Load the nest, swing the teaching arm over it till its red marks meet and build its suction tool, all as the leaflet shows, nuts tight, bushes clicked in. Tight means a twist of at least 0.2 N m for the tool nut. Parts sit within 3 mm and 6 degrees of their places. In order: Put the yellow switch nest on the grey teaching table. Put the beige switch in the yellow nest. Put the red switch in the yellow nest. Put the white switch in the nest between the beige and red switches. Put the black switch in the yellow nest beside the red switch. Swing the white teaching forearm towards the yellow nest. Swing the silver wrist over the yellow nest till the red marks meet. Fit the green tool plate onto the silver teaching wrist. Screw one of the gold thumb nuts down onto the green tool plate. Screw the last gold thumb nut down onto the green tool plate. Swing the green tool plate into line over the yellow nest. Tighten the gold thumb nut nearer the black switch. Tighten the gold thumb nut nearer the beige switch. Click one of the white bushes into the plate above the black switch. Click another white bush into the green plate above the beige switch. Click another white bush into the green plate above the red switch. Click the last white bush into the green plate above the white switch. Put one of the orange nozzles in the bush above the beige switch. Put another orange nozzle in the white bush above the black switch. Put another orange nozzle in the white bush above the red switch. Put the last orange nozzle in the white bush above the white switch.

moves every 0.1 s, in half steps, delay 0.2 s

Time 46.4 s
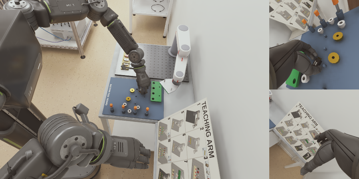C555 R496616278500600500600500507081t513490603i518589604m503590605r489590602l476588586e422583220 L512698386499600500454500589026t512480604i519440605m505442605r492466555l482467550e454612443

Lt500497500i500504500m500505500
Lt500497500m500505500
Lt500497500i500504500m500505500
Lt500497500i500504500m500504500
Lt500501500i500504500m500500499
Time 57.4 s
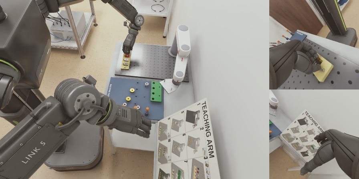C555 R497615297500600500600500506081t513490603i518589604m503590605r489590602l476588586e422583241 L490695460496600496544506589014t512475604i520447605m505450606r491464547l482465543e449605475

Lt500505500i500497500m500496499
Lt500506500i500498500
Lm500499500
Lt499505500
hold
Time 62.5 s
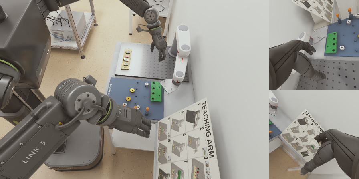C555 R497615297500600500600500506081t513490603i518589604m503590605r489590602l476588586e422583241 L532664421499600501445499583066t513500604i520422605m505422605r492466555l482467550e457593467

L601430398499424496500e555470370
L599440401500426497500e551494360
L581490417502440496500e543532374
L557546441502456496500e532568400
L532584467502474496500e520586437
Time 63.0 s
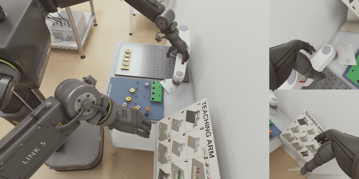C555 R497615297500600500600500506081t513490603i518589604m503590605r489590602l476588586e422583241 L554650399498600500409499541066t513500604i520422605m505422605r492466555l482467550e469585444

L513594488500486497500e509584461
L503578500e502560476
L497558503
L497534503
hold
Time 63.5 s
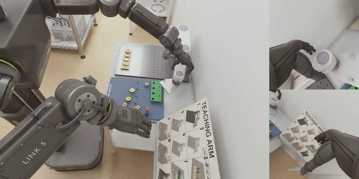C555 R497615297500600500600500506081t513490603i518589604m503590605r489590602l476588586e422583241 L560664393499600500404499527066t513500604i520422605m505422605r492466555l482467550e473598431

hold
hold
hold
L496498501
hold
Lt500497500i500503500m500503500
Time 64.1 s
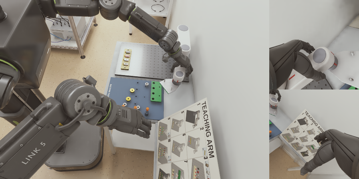C555 R497615297500600500600500506081t513490603i518589604m503590605r489590602l476588586e422583241 L560668393500600500404500526066t513500604i520422605m505422605r492466555l482467550e473601429

Lt500491500i500508500m500509500
L494498503t500488500i500512500m500512500
L486496502500504497500t500488500i500512500m500512500
L473494504500510497500t500499500i500501500m500502500
L457496507500516500500t500490500i499504500m500505499r500500499l501500499
L442496514500520500500t501478497i499510499m500510497r500500497l501500498
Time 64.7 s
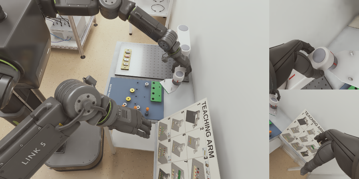C555 R497616297500600500600500506081t513490603i518589604m503590605r489590602l476588586e422583241 L560667393501600500404501527049t513492605i520431606m505430606r492466555l482467550e473601430

L430496520499524501500t502471494i499515498m500515496
L423496524499528501500t502473494i499516498m500516496l500500498
L420496526499530501500t502472493i499519497m499519495r500500498l500500498e473476576
L420496529499530501500r500500498
L421496533500530500500r500500498l501500498
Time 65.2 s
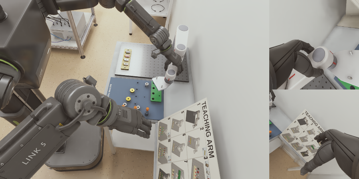C555 R497616297500600500600500506081t513490603i518589604m503590605r489590602l476588586e422583241 L550667395501600500408501540047t513489605i520430605m506429605r492466553l482467548e470595443

L424496536500532500500i498518497r500500498
L425496541500532500500
L430498542499530501500r499500498l500500498
L437498541500526503500
L447498537500524503500
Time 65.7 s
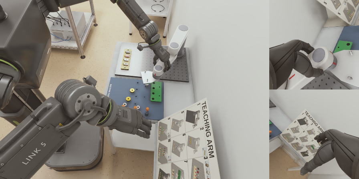C555 R497616297500600500600500506081t513490603i518589604m503590605r489590602l476588586e422583241 L534667402502600500420501560047t513489605i520430605m505430605r492466550l483467545e463592458

L458498529500518500500
L471498519500512500500r500499499l500499499
L481498512
Lt502478496i499513499m500514497
Lt500492500i500505500m500505500
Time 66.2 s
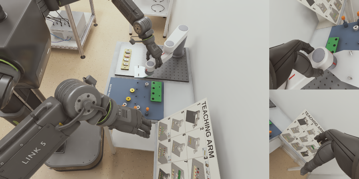C555 R497615297500600500600500506081t513490603i518589604m503590605r489590602l476588586e422583241 L526667408501600500429501571047t512489605i520430605m505430605r492466548l482466543e456594468

Lt500501500i500499500m500499500r500501501l500501501
Lt500501500i500499500m500499500
Lt500502500i500498500m500499500
Lt500502500i500498500m500499500
Lt500507500i500495500m500495500r500500501l501500501
Lt501505500r500500503l501501502
L497496500i500498500l500500504
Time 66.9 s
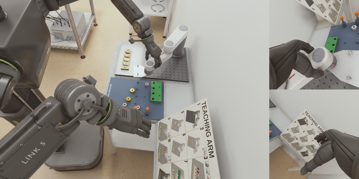C555 R497615297500600500600500506081t513490603i518589604m503590605r489590602l476588586e422583241 L525667409501600500430501571054t512492605i520426605m505426606r492467549l482467544e456594469

L497480500i500502500m500501500r500499504
L497462500t500499500m500503500r500499503l500500502e499484501
L499446501r500499503l500500501e493472504
L499440501r500500502l500500501e493470504
L497456500l500500501
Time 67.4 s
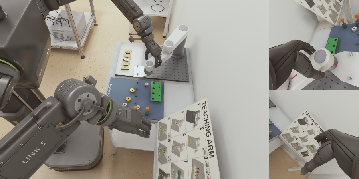C555 R497615297500600500600500506081t513490603i518589604m503590605r489590602l476588586e422583241 L525665409501600500430500571060t513497605i520425605m505424606r492466553l482467548e455593469

L497474500l501500501
Ll501500501
hold
hold
hold
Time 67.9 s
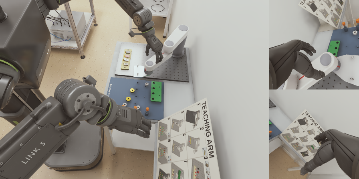C555 R497615297500600500600500506081t513490603i518589604m503590605r489590602l476588586e422583241 L525657409501600500430501571058t513496605i520425605m505425606r492466555l482467549e454589470

Lt500504500i500494499m500498500r500500501
Lt500516498i500482495m500488497r499499513l500501504
Lt499527492i499472490m499480495r497480536l499495524
Lt499529486i498472486m499472489r495445539l495467538
Lt498520487i498481489m499475488r498425518l492433520
Lt500510491i499491493l492435499
Lt501504496l495458482
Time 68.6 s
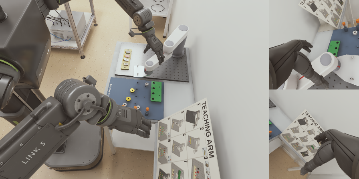C555 R497615297500600500600500506081t513490603i518589604m503590605r489590602l476588586e422583241 L525657409501600500430500571081t512520599i519399597m504406601r489449591l481463575e454589470

Lt502502498r501491494l499486487
L497494500t501498502i500504503m500503503r501503503l503504503
R497498503500500497500 L497480500499498501500t500492506i500510507m500509507r501511508l503507507
L496462501499494501500t500489508i500512509m500513509r500512509
L492456500499476501500t500490507i500510507m500506504r500506504l500503502
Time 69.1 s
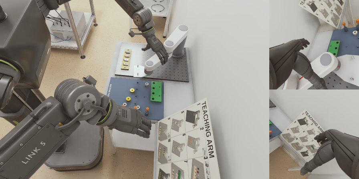C555 R497615297500600500600500506081t513490603i518589604m503590605r489590602l476588586e422583241 L525657409501600500430500571081t513530590i518391590m504390592r489390589l475398574e454589470

L486460500500456500500i500503503m500506504r500504503
L477472497501436501500t500498502i500500499m500501501e492456497
L473478495501422501500t500498500i500505502m500505502r500502501e496470496
L473482495500414500500t500503498i500502502m500501501e503484492
L475482497499410499500t500499500i500500501e512484480
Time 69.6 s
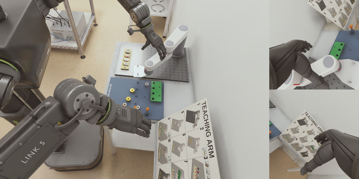C555 R497615297501600500600499506081t513490603i518589604m503590605r489590602l476588586e422583241 L523651409500600500417500556081t513518599i518402599m504402601r490402598l477408583e452582470

L475482497499408496500t500490504i500502501m500503501
L473484495500408497500t500498501i500501500m499500500
L472492494500408497500e534480448
L472504494500408500500i500499499m500498499e540478434
L472526494500408500500e544472419
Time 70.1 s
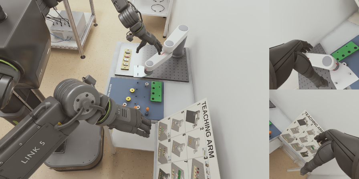C555 R497615297501600500600499506081t513490603i518589604m503590605r489590602l476588586e422583241 L518648408499600500400499504081t513514601i518405601m504405602r490403598l477408583e454579467

L470548495501408501500i500499500e549472401
L470564495501408501500t500501500e549474387
L470572498503408500500e547480375
L470576498503408500500e543494374
L470578498503408500500e538514386
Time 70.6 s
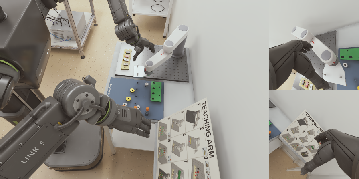C555 R497615297501600500600499506081t513490603i518589604m503590605r489590602l476588586e422583241 L513654406500600499421499439081t513517600i518404600m504403601r490403598l477408583e462573452

L472576496501408501500e535542409
L473576498501414501500e530560433
L476576498500426500500
L480576500500442500500
L486564500500464500500
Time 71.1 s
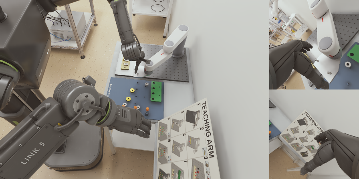C555 R497615297501600500600499506081t513490603i518589604m503590605r489590602l476588586e422583241 L508669405500600499473499404081t513518600i518404600m504403601r490403598l477408583e470577431

L492550500
L494530500
L496514501
hold
hold
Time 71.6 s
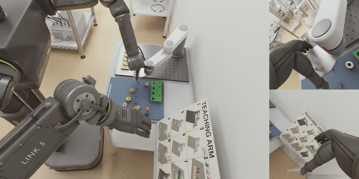C555 R497615297501600500600499506081t513490603i518589604m503590605r489590602l476588586e422583241 L505681405500600500499500400081t513518600i518404600m504403601r490403598l477408583e473588427

hold
L499500501500498500500
Lt500495502i500504502m500503501r500502502l500506504
L499500501t500490504i500509504m500508504r500508504l500510506
L499500501500498500500t500487505i500513505m500511504r500512504l500511506
Lt500490503i500511503m500511503r500513502l500504502
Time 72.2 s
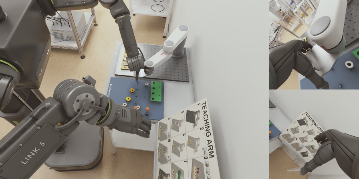C555 R497615297501600500600499506081t513490603i518589604m503590605r489590602l476588586e422583241 L505682405500600500499500400081t513517600i518405601m504404601r490403598l477409584e473588427

Lt500496501i500497499m500510501r500507501l500502501
Lt500506498m500505500r500505500
Lt500495501i500510502m500501500r500504500
Lt501474503i499522504m500506501
Lt502454499i499531503m500513500
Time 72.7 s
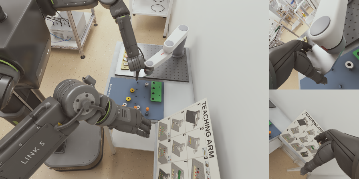C555 R497615297501600500600499506081t513490603i518589604m503590605r489590602l476588586e422583241 L505682405500600500500500400081t513508603i518410603m504416605r490417602l477421590e473589427

Lt502451496i499531502m500515500
L498500504t502450495i499534499m500520498r500502500l500501500
L498500507500506500500t502448495i499536499m500521498r500506500l500504502
L500500511500514500500
L502500520500524500500
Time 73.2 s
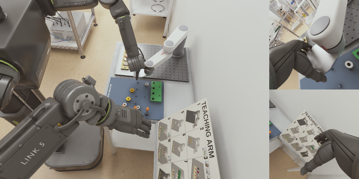C555 R497615297501600500600499506081t513490603i518589604m503590605r489590602l476588586e422583241 L505682405500600500500500400077t513505604i518414604m504416605r490421602l477421590e473589427

L505500526500530500500i500533499m501518498r500501500
L505500531500534500500e495482518
L505500534501532499500
L503500538501532499500e492488535
L500498541501530499500e490496548
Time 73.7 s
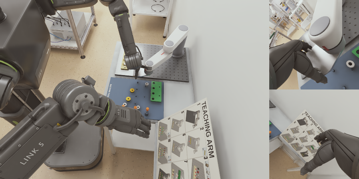C555 R497615297501600500600499506081t513490603i518589604m503590605r489590602l476588586e422583241 L506682407500600499486499401077t513507604i516417604m503419605r489426602l477424591e472587429

L495498544500530500500e489498552
R498498504 L492498546500530500500i500530499m500515499e488492548
L492500549500530500500
L492500549501530499500e483492552
L493500551501530499500e480502560
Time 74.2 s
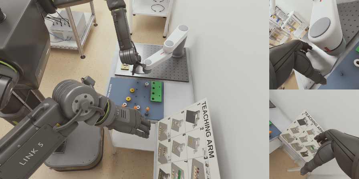C555 R497615297501600500600499506081t513490603i518589604m503590605r489590602l476588586e422583241 L505682414500600499465499406077t510508603i516418604m503420605r489426602l477424591e470585438

L495500552501530499500e476510570
L497500552500530500500e471516574
L497500552500530500500e467516576
L500500552500530500500t506445496e461516578
L502500551501530499500e460520574
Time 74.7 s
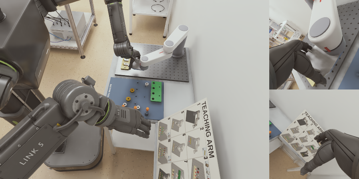C555 R497615297501600500600499506081t513490603i518589604m503590605r489590602l476588586e422583241 L502682422500600499449499414077t510508603i516418604m502420605r489426602l477424591e466585450

L503500552501530499500e456522573
L504500551501530499500e452522574
L507500551500530500500e447522572
L510500551500530500500e446522568
L511500553501530499500e445524561
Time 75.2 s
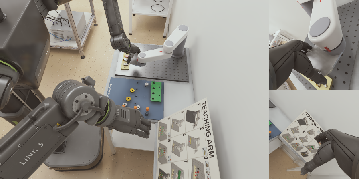C555 R497615297501600500600499506081t513490603i518589604m503590605r489590602l476588586e422583241 L501682432500600499431499427077t511508603i516418604m502420605r489426602l477424591e458589465

L513500551500530497500e445526555
L514500550500530497500e442522555
L516500548501530499500e444524551
L517500550501530499500e447520543
L519500551501530499500e447522540
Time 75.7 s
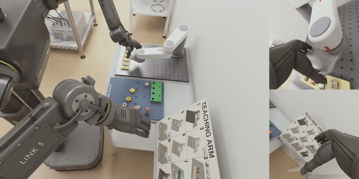C555 R497615297501600500600499506081t513490603i518589604m503590605r489590602l476588586e422584241 L502682441500600499418499443077t512508603i516418604m502420605r489426602l477424591e447593477

L525500559501536499500e445524538
Re501504501 L531500564500542497500i501529499m501514499r499500500e443526535
L535500563500542497500e450522529
L534500556500538497500e466516519
L529500542500530497500e481510509
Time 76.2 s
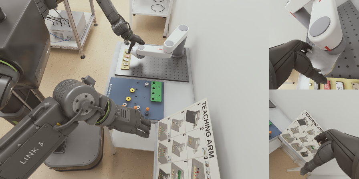C555 R497615297501600500600499506081t513490603i518589604m503590605r489590602l476588586e422584241 L506682452499600500407499463077t512508604i517418604m503420605r489426602l477424591e436598485

L522500529501522499500e489508505
Le494504503
L508500509
hold
hold
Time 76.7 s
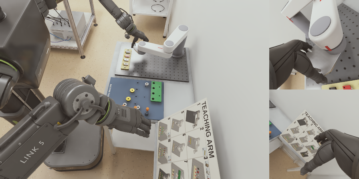C555 R497615297501600500600499506081t513490603i518589604m503590605r489590602l476588586e422583241 L510682460499600500402499481077t513508604i518418604m503420605r488426602l477424591e431600488

hold
L497500503499494499500t502445496r501500500
L491500503499488499500
L483500502501478499500
L477500502501470499500i499531499m500517499
L474500502501468499500
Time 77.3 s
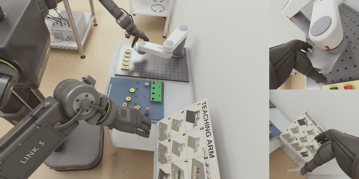C555 R497615297501600500600499506081t513490603i518589604m503590605r489590602l476588586e422583241 L511682460499600499402499480076t512507604i519417604m504419605r489426602l477424591e431600488

L476500501500468497500t506449496i497534500m499521499
L477500499500468497500
L477500499501470499500t507450495
L480500500501470499500
L482500498501470499500e511500495
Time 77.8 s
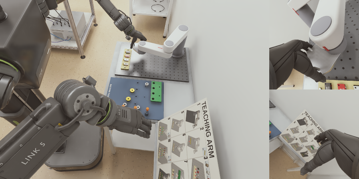C555 R497616297501600500600499505081t513490603i518589604m503590605r489590602l476588586e422583241 L508682460499600499407499463076t511504605i520414603m506416605r489426602l477424591e430601488

L480500497501470499500e513500493
L482500495501468499500e519500491
L482500495501468499500
L482500495501468499500t506450495i497536499m498522498
L483500497501468499500
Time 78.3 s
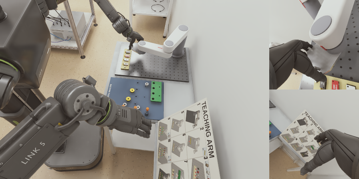C555 R497615297501600500600499506081t513490603i518589604m503590605r489590602l476588586e422583241 L504682458500600499417499445076t512504605i520414604m506416605r489426602l477424591e432602488

L485500495501468499500
L485500495501468499500
L483500494501468499500t507450495
L485500493503468500500
L485500493503468500500
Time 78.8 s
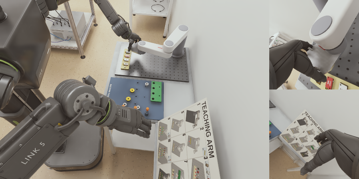C555 R497615297501600500600499506081t513490603i518589604m503590605r489590602l476588586e422584241 L502682457500600499429499429077t512505605i521415604m506416605r489426602l477424591e435603486

L487500493503468500500e530494482
L486500491501468499500t508450495i496535499e533486480
L487500493501468499500e534480478
L487500493503468500500e540474473
L487500493503466500500e546470467
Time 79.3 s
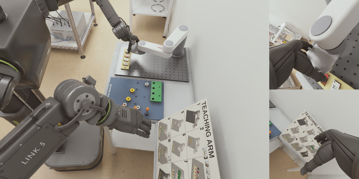C555 R497616297501600500600499506081t513490603i518589604m503590605r489590602l476588586e422584241 L500682455500600499443499418077t513505605i520415604m506417605r489426602l477424591e439602483

L489500491503466500500e546468464
Re503494503 L489500491503466500500e545468463
L489500491503466500500e543468461
Re501500501 L489500488503460500500t509450496m498520499e548468454
L489500486503454500500e551468446
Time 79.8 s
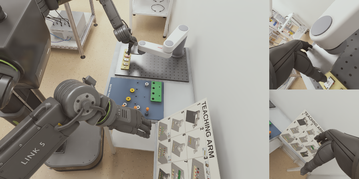C555 R497615297501600500600499505081t513490603i518589604m503590605r489590602l476588586e422583241 L498682451500600499461499408077t513505604i520415604m505417605r489426602l477424591e447597478

L490500484503454500500e547474447
L492500486503458500500e538482456
L493500493503466500500e528486465
L494500497503474500500e522490471
L494500500
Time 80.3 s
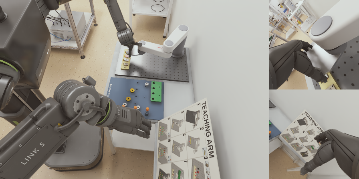C555 R497616297501600500600499506081t513490603i518589604m503590605r489590602l476588586e422583241 L497682448500600499483499401077t513506604i520416604m505418605r489426602l477424591e455591469

hold
hold
hold
L497500503500500500500
hold
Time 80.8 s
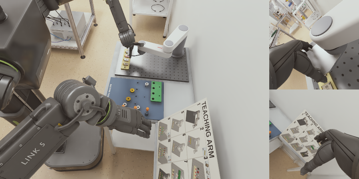C555 R497616297501600500600499506081t513490603i518589604m503590605r489590602l476588586e422584241 L496682446500600499494499400077t513506604i520416604m505418605r489426602l477424591e457589466

hold
hold
L499500501500500500500
hold
hold
hold
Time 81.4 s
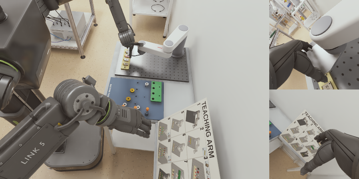C555 R497615297501600500600499506081t513490603i518589604m503590605r489590602l476588586e422584241 L496682446501600498492498400077t514506604i519416604m504418605r489426602l477424591e457589467

Lt507452497i498531500m499518499
L497498503503492500500t503477502i499516502m500509500
R499498501499500501500 L497498506506488503500t500501500i500500501m500500501
Lt500501499i500499500m500499500r500499500l500499500
R497498500 L496498504504492502500t501500500i499498500m499498500r500498500l500498499
Lt502499500i499498500m500498500r500497500l500497499
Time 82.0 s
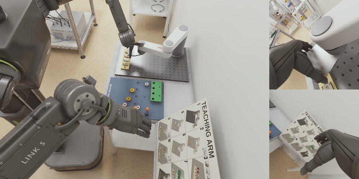C555 R497615297501600500600499506081t513490603i518589604m503590605r489590602l476588586e422583241 L496682447500600499493499400079t514508604i519415604m504418606r489426602l477424591e457589466

L497494503t502501499i500497500m500497500r500496500l500497499
L499482501t501508495i500492497m500489497r500488500l500491496e500484497
L499466501t498510494i500492497r500486499l499488493e497470497
L499454501i500495497r500485497l500490494e494458497
L497448500t498501500i499503502m499504502r500504500l499500500e493452496
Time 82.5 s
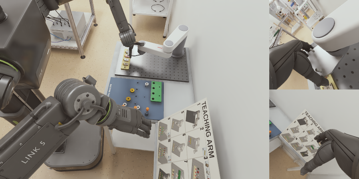C555 R497615297500600500600500506081t513490603i518589604m503590605r489590602l476588586e422583241 L496681447500600501497501400081t515513602i518410603m504412605r489420602l477420590e458589466

L497444500t500492505i499510504m499511502r500507501l500504502e492450494
L499438499t500490506i500512504m500513502r500509501e490448493
L504422493500506500500t500493504i500510502m500504500e485438493
L512410483500514500500t500493502m500504500r500502500l499499500e485426481
L531418454500538500500t500494502i500502500e497428462
